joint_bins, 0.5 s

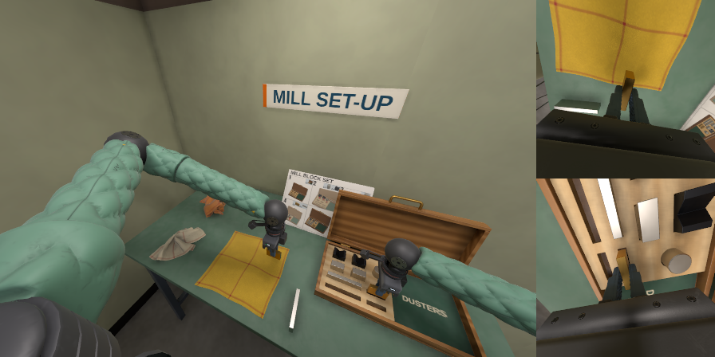R joints 60 54 -83 121 65 -84 -19, 601 -213 925, 0 0 -100, 100 -5 0, 14. L joints 94 49 -119 128 -105 68 -12, 571 181 981, 0 0 -100, 100 -5 0, 14. Torso joints 829. Base. Head 22 32. Camera 147 33 1610, 78 32 -54, 37 -93 0

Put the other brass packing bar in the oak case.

127 127 127 127 126 129 128 0 128 128 128 128 128 128 128 0 128 128 128 128 128 128
